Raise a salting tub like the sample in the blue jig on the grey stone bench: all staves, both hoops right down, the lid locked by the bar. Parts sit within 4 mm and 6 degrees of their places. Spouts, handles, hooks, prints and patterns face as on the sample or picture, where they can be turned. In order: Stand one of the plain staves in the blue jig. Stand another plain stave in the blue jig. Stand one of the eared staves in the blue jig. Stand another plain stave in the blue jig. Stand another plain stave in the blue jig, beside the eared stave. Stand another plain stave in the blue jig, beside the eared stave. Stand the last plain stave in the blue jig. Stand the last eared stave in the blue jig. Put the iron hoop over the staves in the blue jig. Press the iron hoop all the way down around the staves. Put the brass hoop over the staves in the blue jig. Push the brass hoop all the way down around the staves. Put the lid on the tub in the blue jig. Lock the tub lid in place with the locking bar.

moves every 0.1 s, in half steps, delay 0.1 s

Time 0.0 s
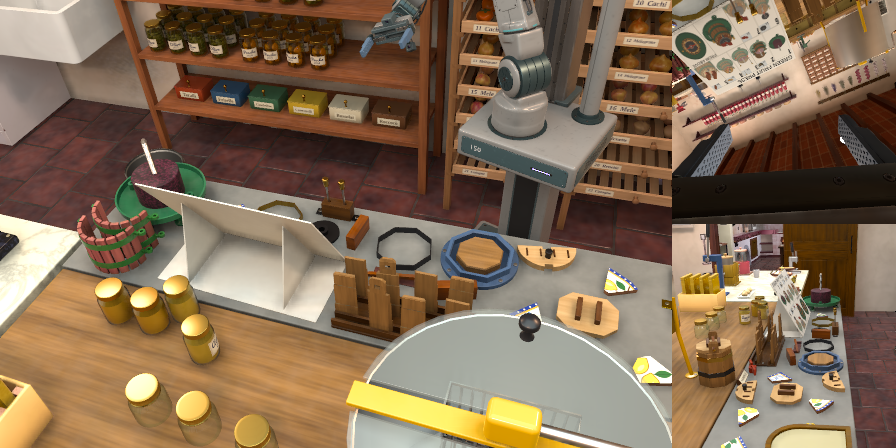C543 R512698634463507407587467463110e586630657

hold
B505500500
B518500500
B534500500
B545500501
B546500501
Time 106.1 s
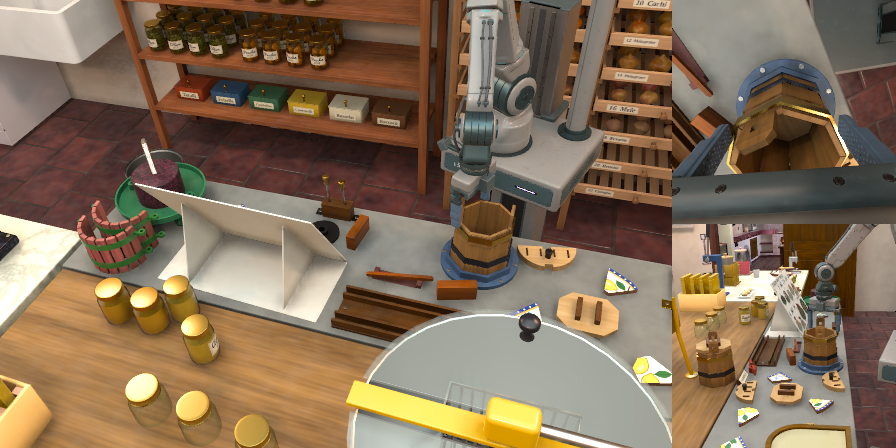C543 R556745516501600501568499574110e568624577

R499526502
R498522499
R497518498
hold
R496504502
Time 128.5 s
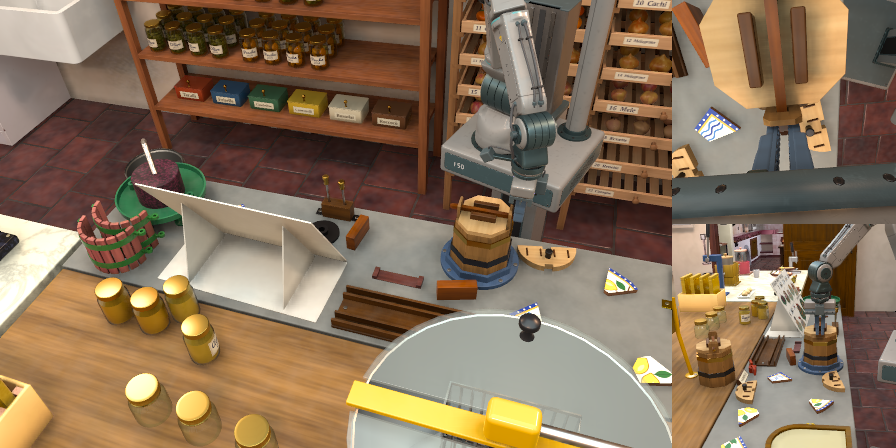C543 R580739503499600501534499594008e571625571

hold
R500500500500500500522
hold
hold
hold
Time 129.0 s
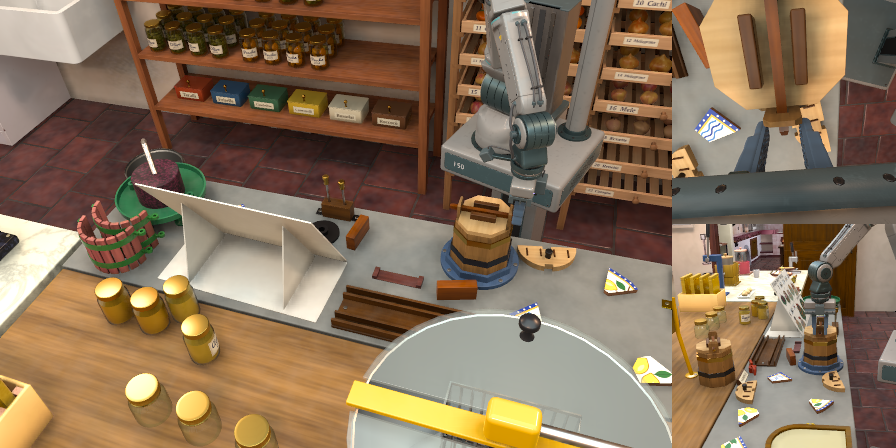C543 R580739503499600501534499594030e571625571

R503496500
R510492497
R518480496497500500500
R528462497492500501500
R534440501482500501540
R538424510473498502540
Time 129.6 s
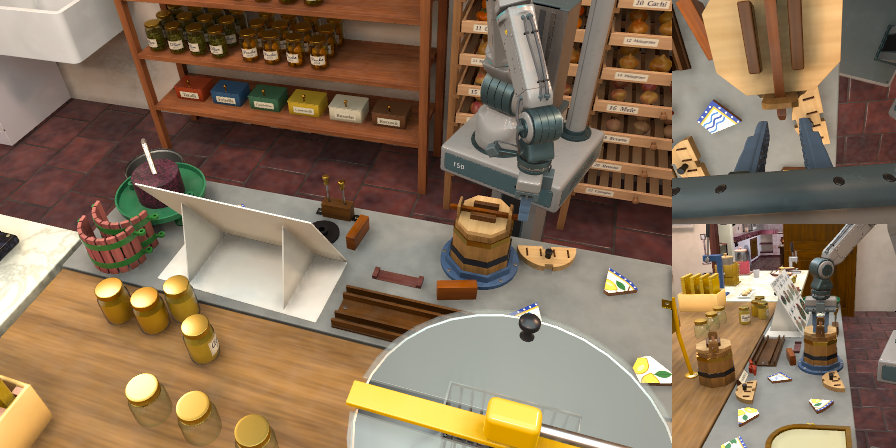C543 R585733502499600496534504594030e579622578

R537416514469498504540
R537414511469500504511
R532426507473500502500
R522446507480500502500
R512468504489500501500
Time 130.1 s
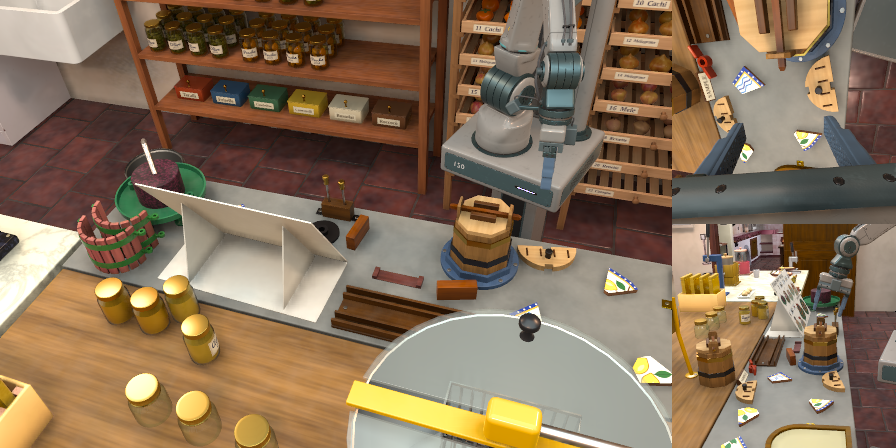C543 R594711504496595470533530589080e609620604

hold
R500498500
hold
hold
hold
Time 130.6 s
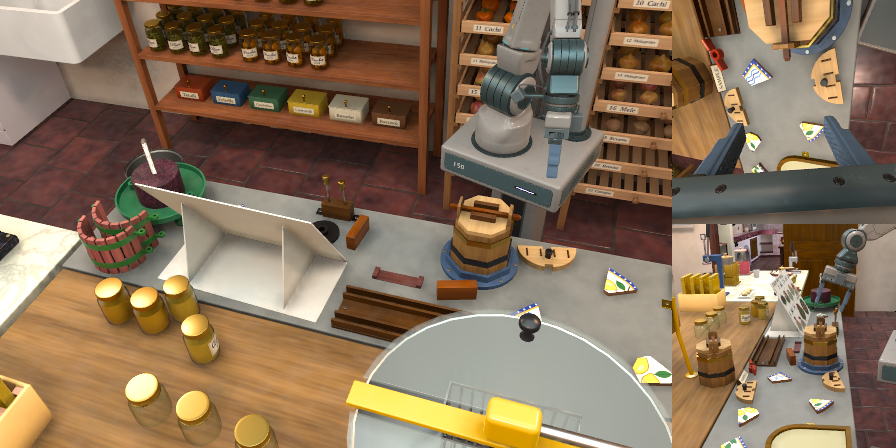C543 R595708505496594467533533588080e610621606

hold
hold
hold
hold
hold
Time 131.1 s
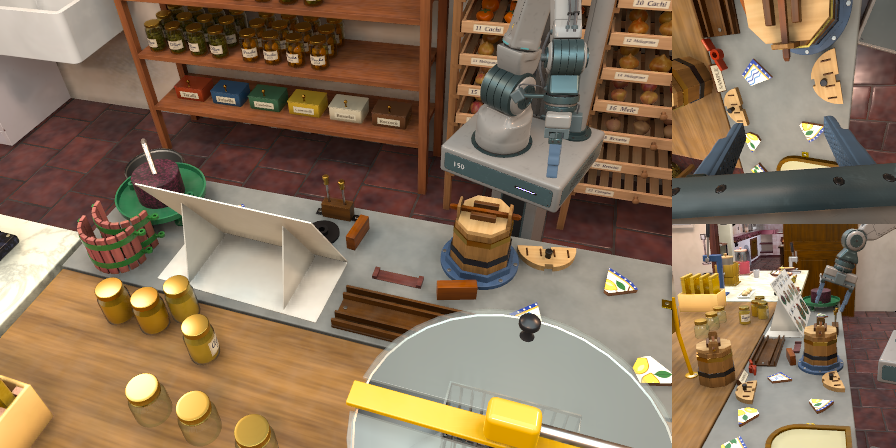C543 R595709505496594467533532589080e610621606

hold
hold
hold
hold
hold
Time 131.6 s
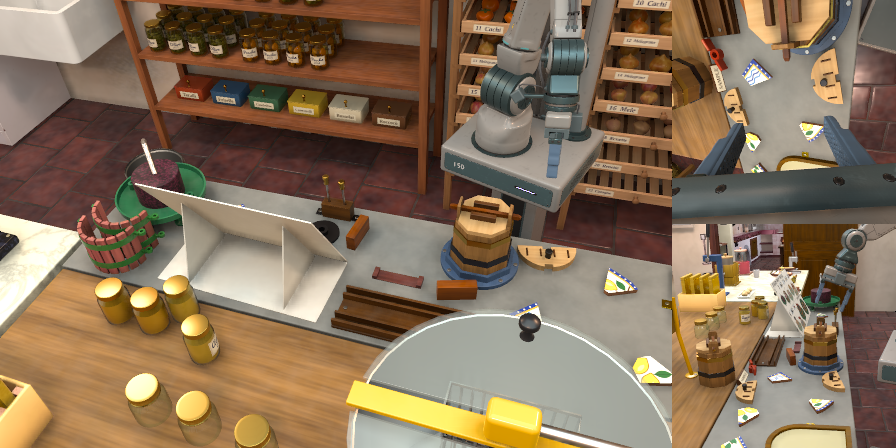C543 R595709505496594467533532589080e610621606

done
